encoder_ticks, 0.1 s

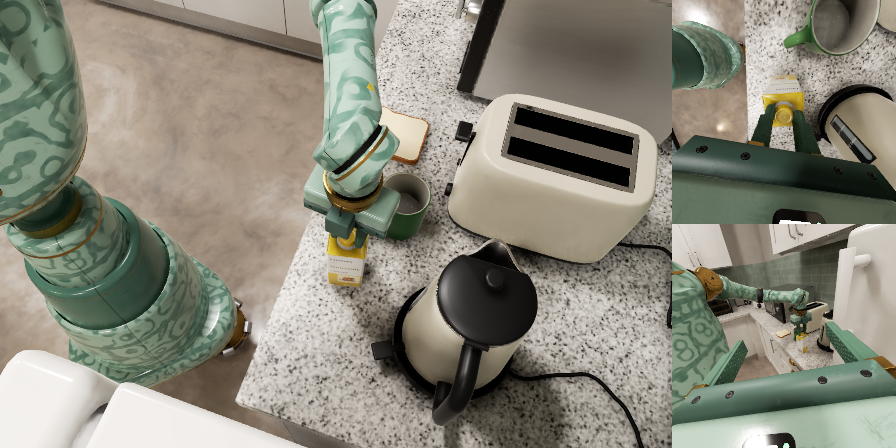R joints 50 22 -27 88 -88 98 -92, 439 -39 417, -29 96 -7, 95 29 9, 110. L joints 23 66 -28 104 104 -112 9, 377 429 142, -1 0 -100, 78 63 -1, 26. Torso joints 503. Camera 660 262 816, -40 21 -89, 44 90 1
2613,2297,1738,3054,1042,3162,1003,110,2310,2801,1732,3231,3233,778,2151,26,503

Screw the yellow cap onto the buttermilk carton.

2615,2296,1737,3051,1041,3162,1002,110,2300,2784,1744,3224,3219,770,1832,16,503
